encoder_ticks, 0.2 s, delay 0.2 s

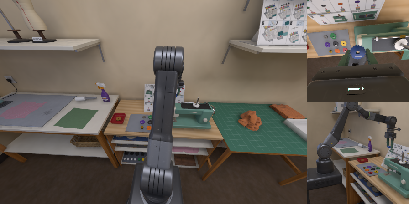R joints 5 40 63 0 77 -6, 629 -119 310, 0 0 -100, 1 -100 0, 48. Torso joints 482. Base. Camera -82 5 776, 79 5 -62, 7 -100 0
2109,2501,2769,2049,2922,1978,48,482,0,0,2048

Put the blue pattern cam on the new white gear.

2219,2522,2698,2047,2971,1869,38,482,0,0,2048
